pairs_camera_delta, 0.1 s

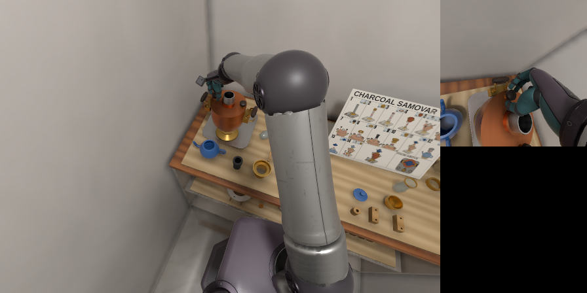R -19 -213 830, 2 51 86, -44 -76 47, 29, tips 15 25 124, 24 69 126, 6 69 126, -10 40 64, -22 39 58. Base. Camera 857, 0 -51 -86

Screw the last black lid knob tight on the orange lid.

position x=-1 y=-1 z=-2 rotation rx=+0.2 ry=-2.2 rz=-2.2 grip=-1 thumb thumb_x=+0 thumb_y=+0 thumb_z=+0 index index_x=+0 index_y=+0 index_z=+0 middle middle_x=+0 middle_y=+0 middle_z=+0 ring ring_x=+0 ring_y=+0 ring_z=+1 little little_x=+0 little_y=+0 little_z=+1 | base forward=+0 left=+0 turn_left=+0.0
